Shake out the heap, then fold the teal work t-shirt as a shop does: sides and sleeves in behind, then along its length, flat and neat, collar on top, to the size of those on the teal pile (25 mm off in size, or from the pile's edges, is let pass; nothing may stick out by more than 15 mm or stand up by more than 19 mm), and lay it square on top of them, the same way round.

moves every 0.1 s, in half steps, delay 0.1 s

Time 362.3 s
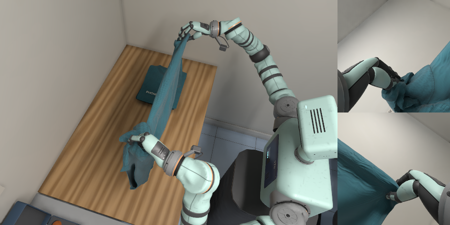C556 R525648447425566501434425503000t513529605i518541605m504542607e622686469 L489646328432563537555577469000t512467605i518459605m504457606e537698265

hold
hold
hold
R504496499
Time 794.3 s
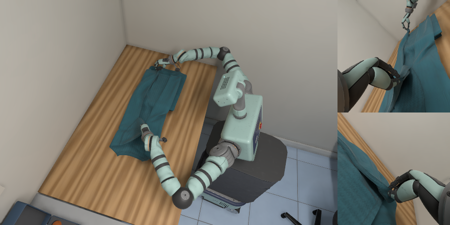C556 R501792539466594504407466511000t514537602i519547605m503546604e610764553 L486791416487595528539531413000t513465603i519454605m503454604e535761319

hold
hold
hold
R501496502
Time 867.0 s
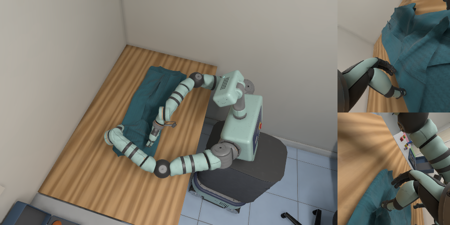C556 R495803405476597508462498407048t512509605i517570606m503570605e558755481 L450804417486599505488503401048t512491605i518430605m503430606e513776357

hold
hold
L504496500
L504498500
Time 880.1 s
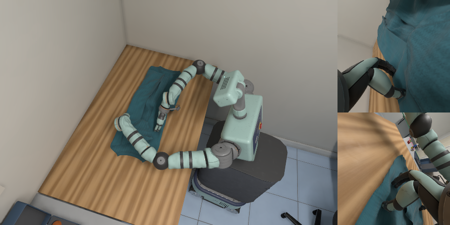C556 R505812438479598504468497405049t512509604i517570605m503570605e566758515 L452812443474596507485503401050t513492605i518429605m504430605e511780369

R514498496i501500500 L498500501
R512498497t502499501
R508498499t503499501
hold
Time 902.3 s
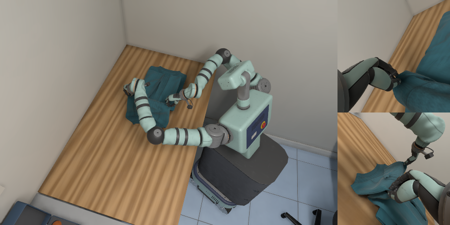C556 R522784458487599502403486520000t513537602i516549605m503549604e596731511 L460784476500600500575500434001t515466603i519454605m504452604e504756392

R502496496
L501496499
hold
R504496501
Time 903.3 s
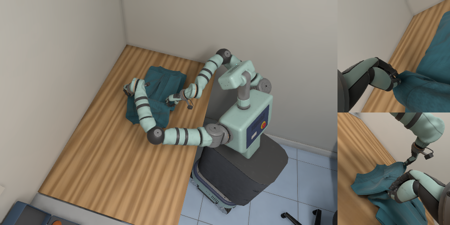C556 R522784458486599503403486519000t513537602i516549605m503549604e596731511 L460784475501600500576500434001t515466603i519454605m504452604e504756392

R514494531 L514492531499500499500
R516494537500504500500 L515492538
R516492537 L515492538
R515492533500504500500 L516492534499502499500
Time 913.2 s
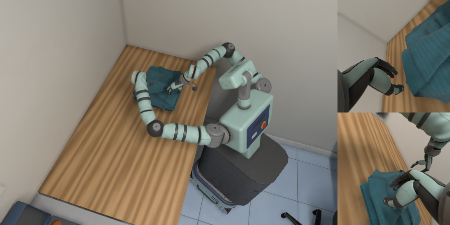C556 R528782481499600509401500485030t513518604i518561605m504561605e607736531 L468780491486599497523500403030t512482605i518439605m503439606e503758404

R503496500
hold
R501496496 L501496496 B500500499
R499496493500498500500 L497498489500498500500 B500500496
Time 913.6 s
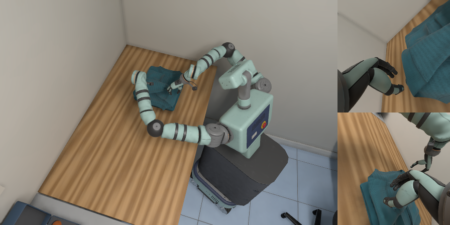C556 R528782481499600509401500485030t513518604i518561605m504561605e607736531 L468780491487599497523500403030t512482605i518439605m503439606e503758404

R497498489500496500500 L495498480500496500500 B500500492
R495498483499496501500 L493496473500496500500 B500500489
R492496477499496501500 L490494465500494500500 B500500486
R489496472500494500500 L487496459500492500500 B500500484
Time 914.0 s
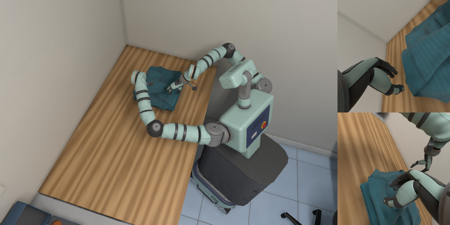C556 R527782481499600509401500485030t513518604i518561605m504561605e607737530 L468781490487599497523500403030t512482605i518439605m503439606e502758403

R488496469500492500500 L485496452499492501500 B500500481
R488496466500490500500 L484496450499492501500 B500500480
R486496465501492501500 L484496450500492500500 B500500479
R485498465500492503500 L483496447500492500500 B500500479
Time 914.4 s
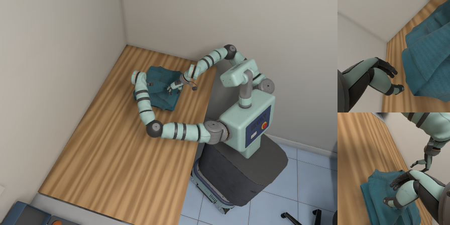C556 R528782481499600509401501485030t513518604i518561605m504561605e610738527 L468780490486599497524500403030t512482605i518439605m503439606e502757402

R486498467499492502500 L482496447500492500500 B500500479
R486496467500492500500 L484496450500492500500 B500500479
R487496469500492500500 L486496453500492500500 B500500481
R491496473499494502500 L487496457498494499500 B501500483
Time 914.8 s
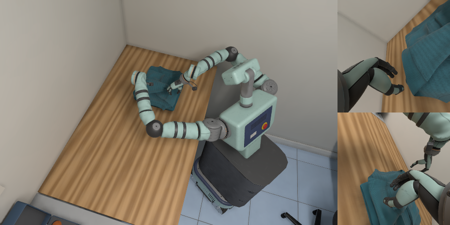C556 R527782481499600509401500485030t513518604i518561605m504561605e612739524 L468781491486599497524501403030t512482605i518439605m503439606e502756402

R492496477499494502500 L489496464498494499500 B501500486
R493498482 L492496474 B500500489
R497498488500496500500 L496496482500498500500 B500500492
R501496491 L499494487 B500500495
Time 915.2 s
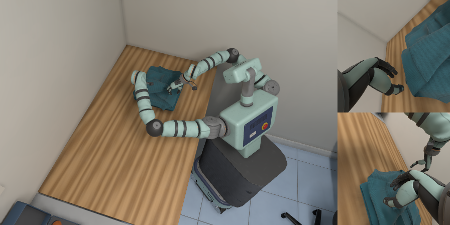C556 R527782481499600508401500485030t513518604i518561605m504561605e613740522 L468781491487599497523500403030t512482605i518439605m503439606e502755402

R502496497
hold
hold
hold
R505496503 L505496503 B500500501
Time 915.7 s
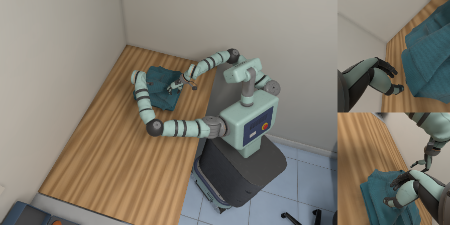C556 R528782481499600508401500485030t513518604i518561605m504561605e613740522 L468781491487599497523500403030t512482605i518439605m503439606e502755403

R509496508500502500500 L509496511500502500500 B500500504
R513498514500504500500 L512496521500504500500 B500500509
R513498519500506500500 L517496529500506500500 B500500512
R515496523500506500500 L519496536500506500500 B500500515
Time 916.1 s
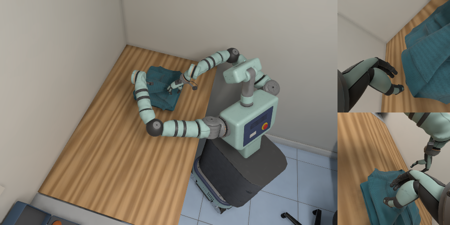C556 R528782482499600508401500485030t513518604i518561605m504561605e613740524 L468781491487599497522500403030t512482605i518439605m503439606e502756403

R518496526500506500500 L521496543502506501500 B500500518
R520496530500508500500 L524496545502508501500 B500500520
R523498533500508500500 L525496547500508500500 B500500520
R522498533500508500500 L525496548500508500500 B500500521
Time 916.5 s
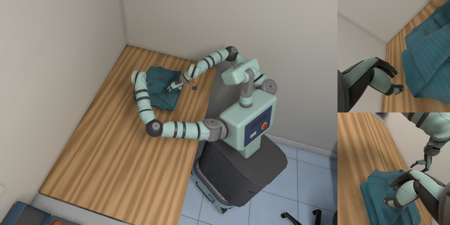C556 R528782481499600508401500485030t513518604i518561605m504561605e611739526 L468781491487599497523500403030t512482605i518439605m503439606e501757403

R520496532500508500500 L526496550500508500500 B500500521
R521496528500508500500 L522496545500508500500 B500500519
R519496527500508500500 L522496541502508501500 B500500518
R517496523501506499500 L519496536501506501500 B500500516
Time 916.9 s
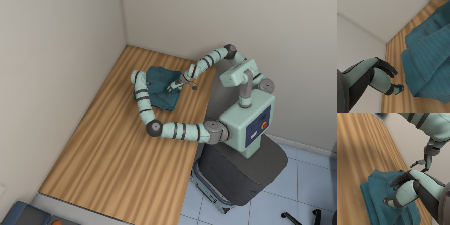C556 R528782481498600508401500485030t513518604i518561605m504561605e608738530 L468781491487599497523500403030t512482605i518439605m503439606e502759404

R515498519501504499500 L517496529500504500500 B500500512
R512498514500504500500 L513496521500504500500 B500500509
L509496511 B500500506
R504496501
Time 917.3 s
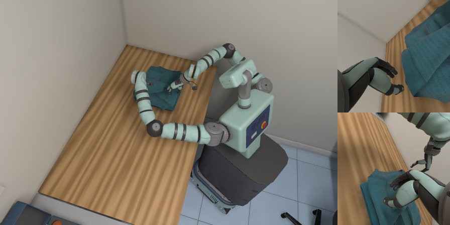C556 R528782481499600508401500485030t513518604i518561605m504561605e607738531 L468781491487599497523500403030t512482605i518439605m503439606e502759404

L503496500
hold
hold
R500500492503486500500 L503502492500506500500
R497502480507472499500t500499500i500501500m500501500 L501506482500510503500t500501500
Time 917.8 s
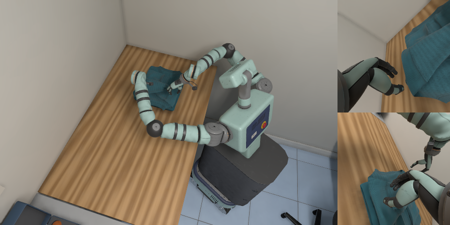C556 R527782480499600509402501480030t513518604i518561605m504561605e607738530 L468781490487599497521500402030t512482605i518439605m503439606e502759403

R496502476510468499500 L500510477500512503500
R497502477510468499500 L498508479500512500500
R497504480510468499500 L500508480500512500500
R497502480507468499500 L503510480500512503500i500499500
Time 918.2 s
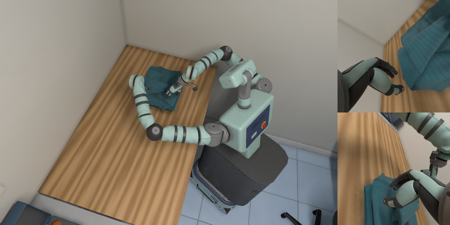C556 R526783476497599516410505457032t513517604i518562606m504561605e603742528 L467784485486599498512500401031t512482605i518439605m503439606e502761398

R496502479507468499500 L501508479500512503500
R497502477510466499500 L500508480500512500500
R497502477510468499500 L500508480500512500500
R497504477507468499500 L500510480499512501500t500501500m500499500
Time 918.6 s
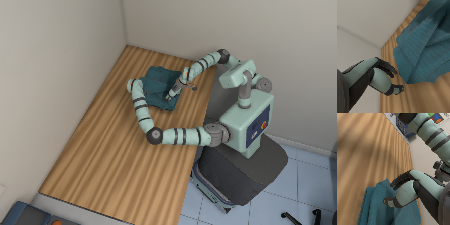C556 R524784471494597522424510436032t513517604i518562606m504561605e599746525 L467787481485599500503500400031t512482605i518438605m503439606e502763394

R498504479507468499500 L500510480500512503500
R497502480510468499500 L500508480501512501500
R496502479510468499500 L501508479500512500500
R497504477510468499500t500499500i500501500m500501500 L501508479499512501500i500499500
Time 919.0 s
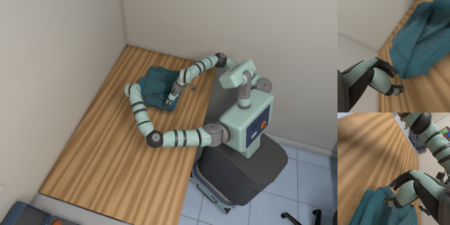C556 R523786466490596526442516420032t513517604i518562606m504561605e595749520 L466789477484599502493501400033t512483605i518438605m503438606e503764390

R498502479508468500500 L500510480499512501500
R498502482507470499500 L500508483500512503500
R500500489504482499500 L503504489
L504498496500502500500
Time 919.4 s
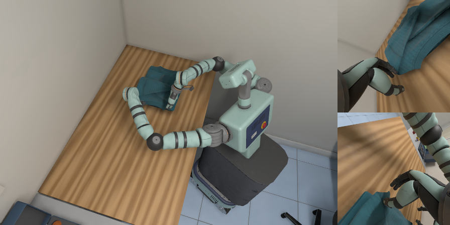C556 R521787462485595529460521411033t513517604i518562606m504562605e592752515 L465792473482598503486500401033t512483605i518437605m503438606e503765388

L503496500
R504498501
R504498501500500500500t500498500i500502500m500502500 L504496501501500499500t501502500i500498500m500498500
R504500501504496499500 L501498507513502496500t501504500i500497500m500497500
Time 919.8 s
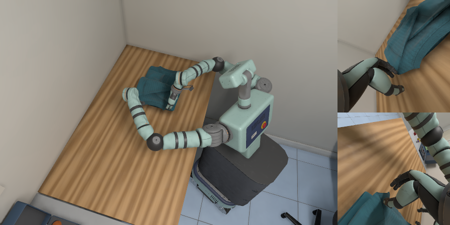C556 R522787463485595529460521411034t513516604i518563606m504563605e592752515 L465792473483598503485501401034t512483605i518437605m503437606e503765388

R506504503508492497500t500497500i500502500m500502500 L500502514525506494500t500502500i500499500m500498500
R506506503510490496500t500497500i500502500m500502500 L497502517530508493500t500505500i500496500m500495500
R504504504510488496500i500502500m500502500 L499502518531508491500t500502500i500498500m500498500
R506504506510488496500t500497500i500503500m500503500 L499502518531506491500t500506500i500494500m500494500
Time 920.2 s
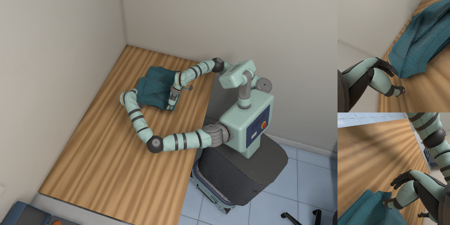C556 R522789463485593534468528410040t512513604i518565606m503565606e591752513 L465793478490596525481522404042t513488605i518433605m503433606e503771386

R507504504508490497500 L499504518531506491500t500502500i500498500m500499500
R507504504508490497500t500496500i500504500m500504500 L500504517531508491500t500507500i500494500m500494500
R507506504508490494500 L500504517528506494500t500502500i500498500m500498500
R506510503506494497500i500502500 L501508516517504497500t500505500i500495500m500495500
